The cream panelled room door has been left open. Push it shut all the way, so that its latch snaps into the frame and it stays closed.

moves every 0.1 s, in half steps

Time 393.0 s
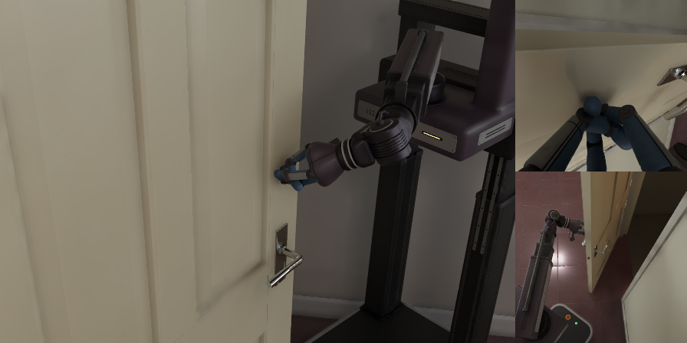C528 R511666554415547524524575439032t500530595i483495624m515481607e571637563

R420500555500498500500i521506405m484516420
R412500557t500476533i519505406m483516420
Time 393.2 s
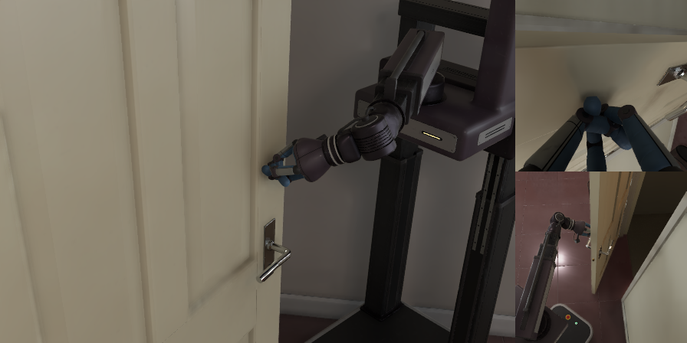C528 R503666560415547524524575439032t500531596i483495624m515481607e566637567

R407500557i520506405m485516420
R407500555500498500500i520505405m486514421
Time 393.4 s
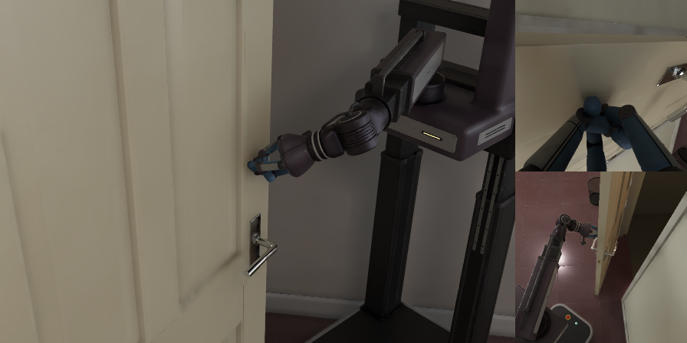C528 R496666564415547523525575439032t500531596i483495624m515481607e560637572

R407500551t500475533i520506405m485516420
R409500547500498500500i519505407m486514420
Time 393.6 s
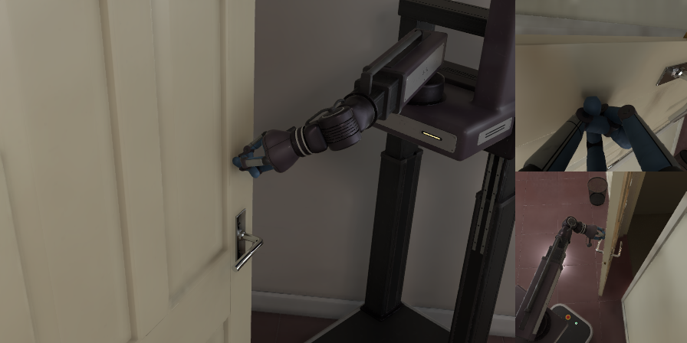C528 R488666569415547523525575439033t500531597i483495624m515481607e554637576

R412500544500498500500t500475534i521505404m486516420
R415500540t500475532i518504406m486514420
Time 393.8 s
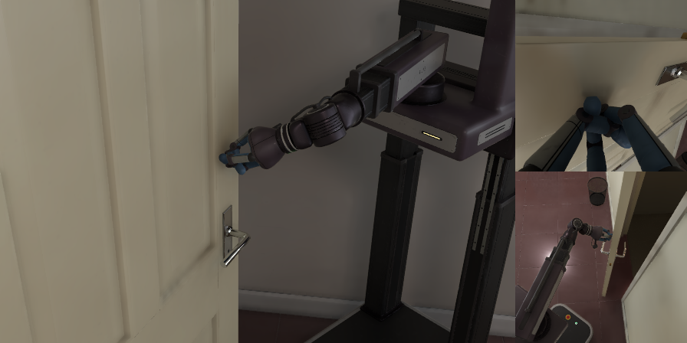C528 R481666572415547522526575439033t500531597i483495624m515481607e548637579

R418500537500498500500t500477532i519505407m484515420
R420498533t500478529i518504404m487514420
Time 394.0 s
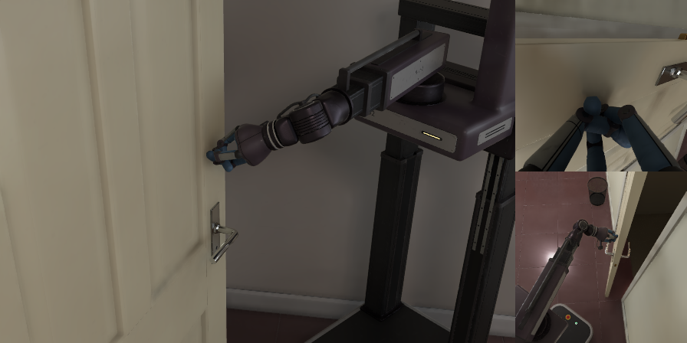C528 R476666574415547522526575439033t500532598i483495624m515481607e543637581

R423498530500498500500t500475532i521505405m484515419
R426498526t500478529i519505407m487514421
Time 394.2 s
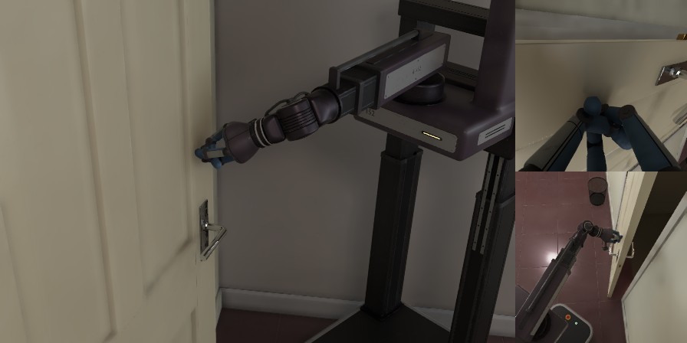C528 R468666578414547521526575439032t500531596i483495624m515482607e537637583

R428500525500498500500t500477532i521505405m485515419
R431500523t500477533m489514419
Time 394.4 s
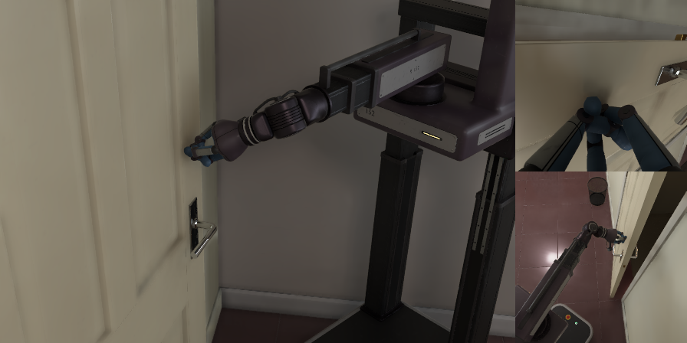C528 R462666579414547521527575440032t500531595i483495624m515482607e532637585

R434500520m488513420
R438498518m485515419
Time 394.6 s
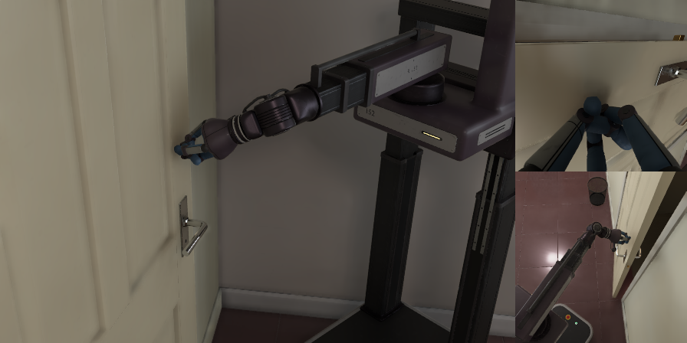C528 R456666581414547521527575440032t500531596i483495624m515482607e527637586

R441498517m490513420
R445500515500498500500m485515419
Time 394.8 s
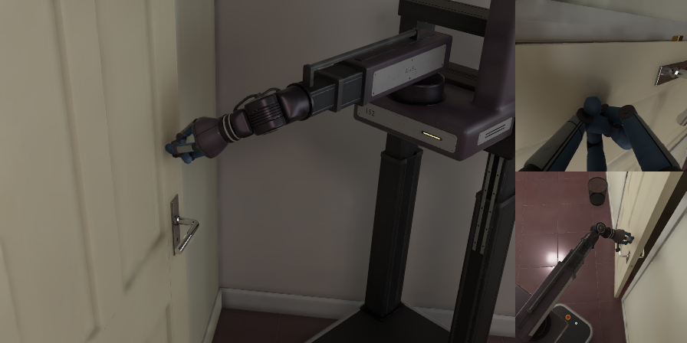C528 R452666583414547521527575440033t500531596i483495624m515482607e523637587

R449500513m489514419
R452500511m486515419
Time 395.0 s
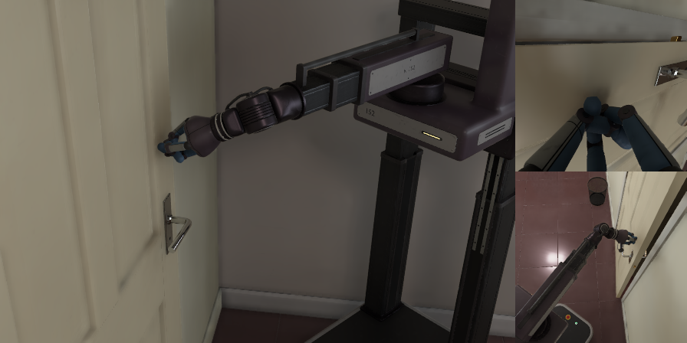C528 R447666584414547520527575440033t500531596i483495624m515481607e519637588

R456500510t500476533m487514419
R460500508t500476532m488515420
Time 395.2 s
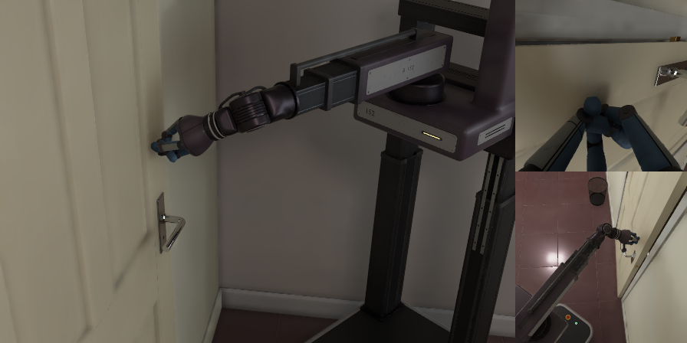C528 R444666585414547520527575440033t500532597i483495624m515482607e516637589

R463500506t500476533m489514420
R466498507t500476532m489515419
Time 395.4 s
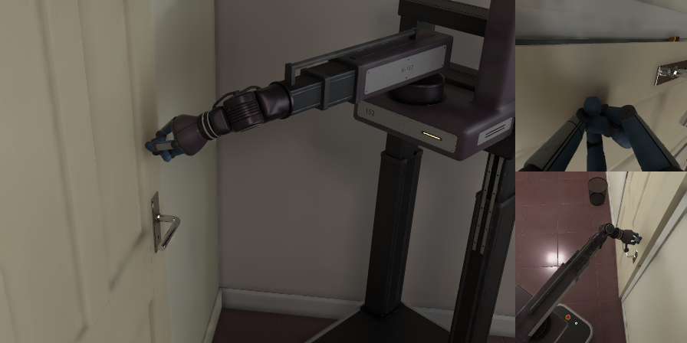C528 R441666585414547520527575440033t500532597i483495624m515481607e513637589

R469498506t500480529m489514420
R472500506t500476532i521505405m488515420
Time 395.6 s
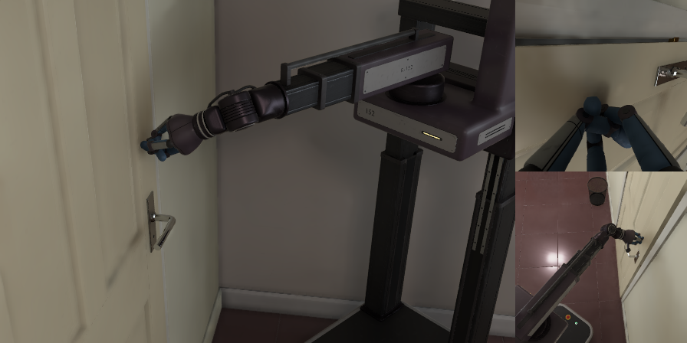C528 R439666585414547520527575440033t500532598i483495624m515481607e511637589

R476500505t500478530m489514420
R478500504t500474532
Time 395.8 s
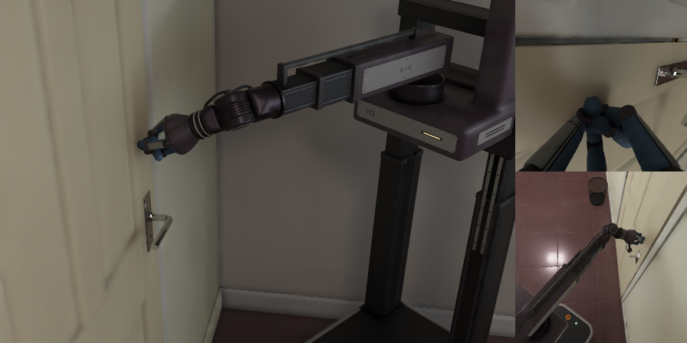C528 R437666586414547520527575440033t500532597i483495624m515482607e509637589

R478500504m490514419
R473500504t500476533i520505406m488514421
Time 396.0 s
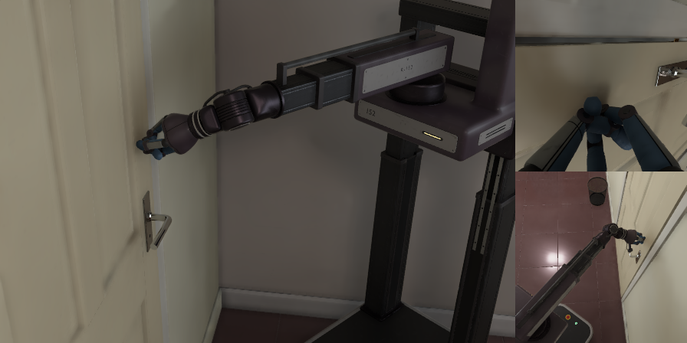C528 R436666586414547520527575440032t500531595i483496624m515482607e508637590

R469502504i518503407m489515419
R469502504i519505406m489513420
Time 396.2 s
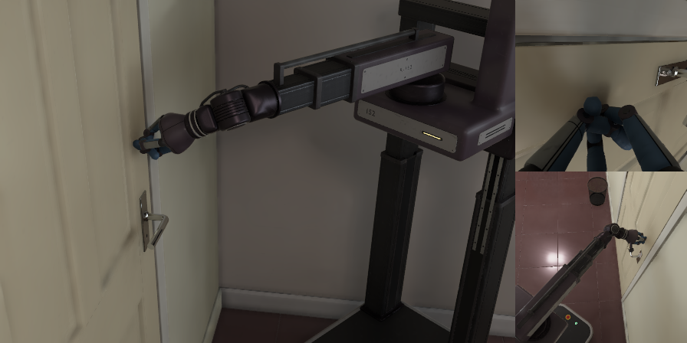C528 R434666586414547520527575440032t500531596i483495624m515482607e507637590

R470502503i517503406
R475502503i517504405m491514419
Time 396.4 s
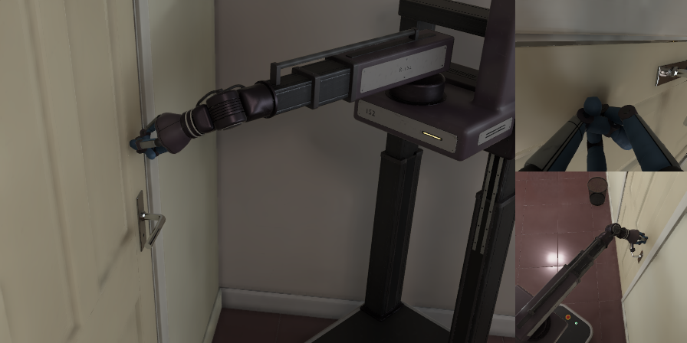C528 R432666586414547520527575440033t500531596i483496623m515482607e505637590

R473502504t500476534i520505406m489514421
R469502504i518503407m489515419
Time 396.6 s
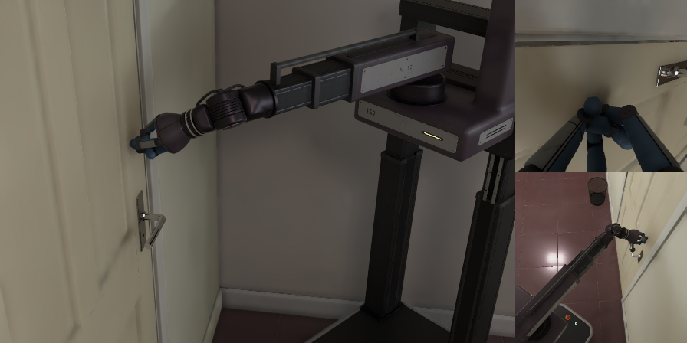C528 R432666586414547520527575440033t500532596i483496623m515482606e504637590

Rm487515419
Ri520505406m490513419
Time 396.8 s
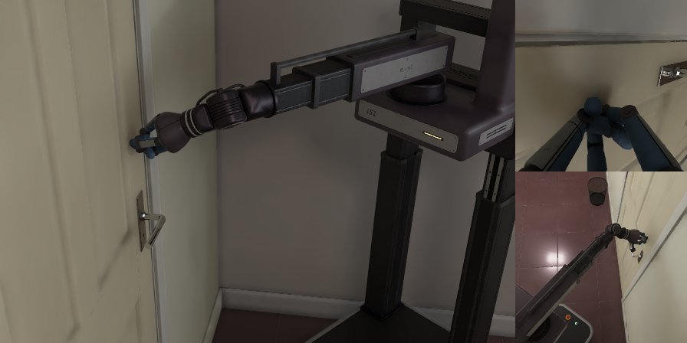C528 R432665587413546519527576440033t500532596i483497622m515482606e504637590

R470506503t500475534i520504407m489514420
Ri520505407m489513421
Rt500475533i520504407m491512420
Rt500480529i520505407m487514419
